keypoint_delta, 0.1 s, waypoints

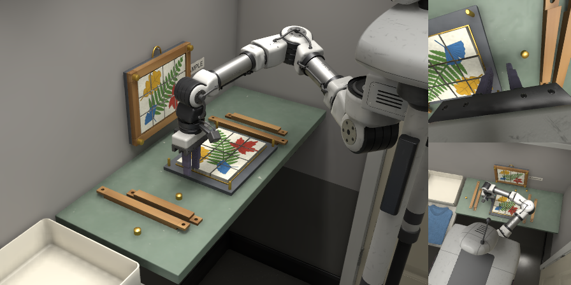R -48 766 1108, 0 100 -1, -53 -1 -85, 30. Base. Camera 827, 1 53 85, 100 -2 0

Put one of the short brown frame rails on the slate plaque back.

R461500445497500495502500503 B500500500
